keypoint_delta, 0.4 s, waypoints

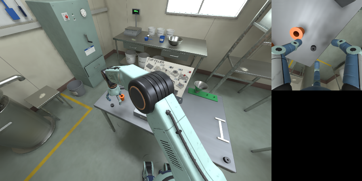R -152 585 427, 1 100 0, -39 1 -92, 91, tips 0 -54 146, 46 27 146, -46 27 146. Base. Camera 706, 0 75 66, 100 0 0

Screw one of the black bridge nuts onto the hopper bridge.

R442572509499501504498500495t500500500i500500500m500500500
